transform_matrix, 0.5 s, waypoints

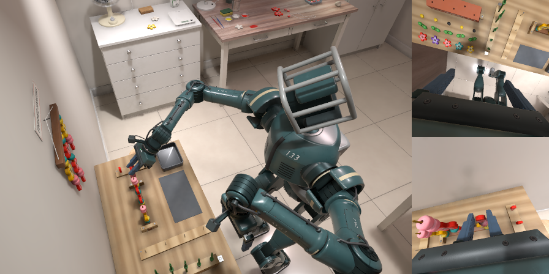R 636 -257 171, 71 -1 -70, -2 -100 -1, 27. L 416 206 369, 0 0 -100, 0 -100 0, 110. Base. Camera 633 484 1165, -27 -59 -76, -91 40 0
right matrix: 0.704 -0.021 0.710 0.636 -0.021 -1.000 -0.010 -0.257 0.710 -0.008 -0.704 0.171; gripper: 0.027
left matrix: 1.000 0.002 -0.002 0.416 0.002 -1.000 0.001 0.206 -0.002 -0.001 -1.000 0.369; gripper: 0.110
base: 0.000 0.000 0.000

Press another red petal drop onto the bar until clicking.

right matrix: 0.706 -0.021 0.708 0.612 -0.020 -1.000 -0.009 -0.260 0.708 -0.007 -0.706 0.169; gripper: 0.031
left matrix: 1.000 0.002 -0.002 0.416 0.002 -1.000 0.001 0.206 -0.002 -0.001 -1.000 0.368
